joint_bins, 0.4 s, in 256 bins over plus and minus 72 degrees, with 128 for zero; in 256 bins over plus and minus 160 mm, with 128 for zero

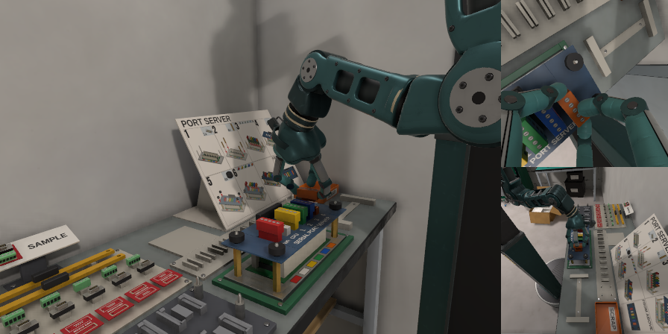R joints 84 -17 123 9 -73 114, 61 -290 131, -42 -27 -87, -83 50 25, 27, tips 0 -32 152, 1 0 140, -28 16 152. Torso joints 813. Base. Camera 415 270 320, -35 -91 -22, -93 37 -3

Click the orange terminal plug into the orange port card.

129 128 123 129 132 128 20 128 128 128 128 128 128 128 128 128 128 128 128 128
